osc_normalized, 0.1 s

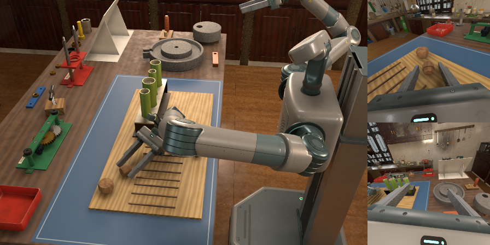R 310 -539 356, 94 14 -31, 6 -97 -25, 128. L 686 247 33, 58 67 -46, 76 -65 0, 64. Base. Camera 335 1169 996, 12 -78 -61, -99 -14 0

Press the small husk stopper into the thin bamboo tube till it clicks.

[0.000, 0.000, 0.000, 0.000, 0.000, 0.000, -1.00, 0.006, 0.011, 0.009, -0.124, 0.107, -0.001, 0.00, 0.000, 0.000, 0.000]
